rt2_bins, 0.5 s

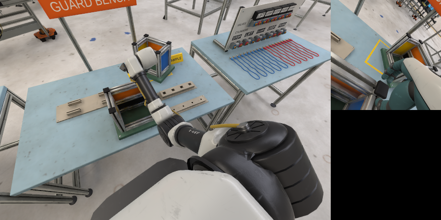R 606 -275 251, 4 -5 -100, 98 -19 5, 42, tips 15 19 124, 23 76 126, 6 75 126, -10 42 59, -21 40 53. Base. Head -35 55. Camera 51 -45 766, 47 -33 -82, -57 -82 0

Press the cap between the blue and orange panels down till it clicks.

0 129 128 135 128 128 128 139 128 128 128 128 128 128 128 128 128 128 127 132 127 128 130 128 128 128 128 128
